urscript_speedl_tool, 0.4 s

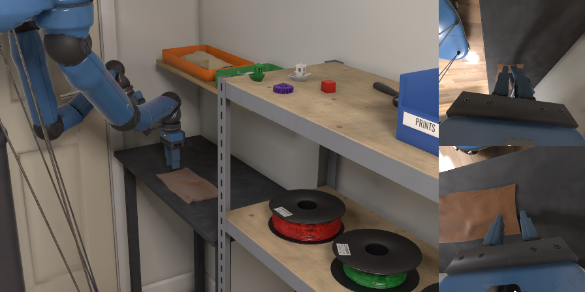R -166 858 2044, 3 100 -5, -48 6 87, 35. L -279 749 2126, 42 89 -15, 82 -31 48, 17. Base. Camera 899, 0 36 93, 100 0 0

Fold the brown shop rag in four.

speedl(in_tool([-0.002, -0.001, 0.018, 0.03, -0.01, 0.00]), a=5) # right
rq_move(159) # right
speedl(in_tool([0.000, 0.000, 0.000, 0.00, 0.00, 0.00]), a=5) # left
rq_move(209) # left
set_base([0.000, 0.000, 0.000])
